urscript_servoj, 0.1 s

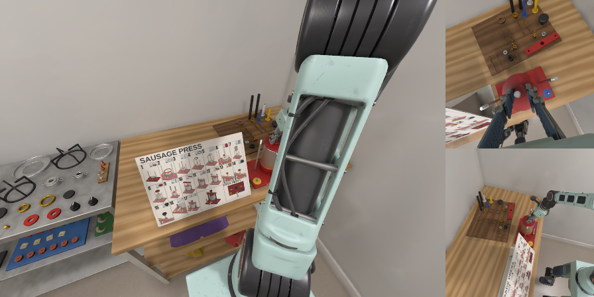R joints 35 18 -11 112 26 37 -57, 433 -317 218, 34 -5 -94, -14 -99 0, 31. Torso joints 430. Base. Camera -4 106 709, 67 -25 -70, -36 -93 0
servoj([0.6105, 0.3108, -0.1971, 1.9583, 0.4599, 0.6422, -0.9894])
rq_move(198)
set_torso([0.430])
set_base([0.000, 0.000, 0.0000])

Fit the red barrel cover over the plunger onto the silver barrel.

servoj([0.6114, 0.3176, -0.1956, 1.9576, 0.4620, 0.6368, -0.9905])
rq_move(215)
set_base([0.000, 0.000, 0.0001])
